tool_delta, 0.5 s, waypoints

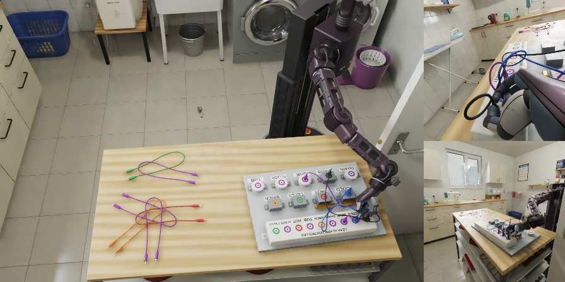R 554 1344 658, 8 59 -80, -100 2 -8, 0, tips 15 29 89, 16 48 90, 5 37 58, -8 34 50, -18 34 45. Base. Camera 1427, -2 79 61, 100 3 0

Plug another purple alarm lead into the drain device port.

R502500489500501500513t499492501i498510501m500500504r500500504l500499504 B500500500
